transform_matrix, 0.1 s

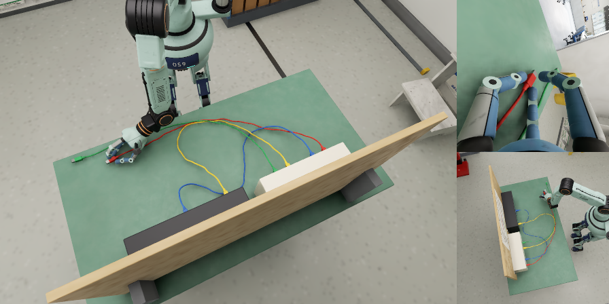R 465 -323 21, 31 -82 -47, -73 -53 44, 25, tips 0 -20 147, 17 10 147, -18 10 147. Base. Camera 972 -43 1018, -40 13 -91, 22 97 4
matrix: 0.614 -0.725 0.311 0.465 -0.205 -0.528 -0.824 -0.323 0.762 0.442 -0.473 0.021; gripper: 0.025; thumb: 0.000 -0.020 0.147; index: 0.017 0.010 0.147; middle: -0.018 0.010 0.147
base: 0.000 0.000 0.000

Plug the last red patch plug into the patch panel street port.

matrix: 0.613 -0.725 0.313 0.466 -0.205 -0.528 -0.824 -0.324 0.763 0.441 -0.473 0.018; gripper: 0.024; index: 0.017 0.010 0.146
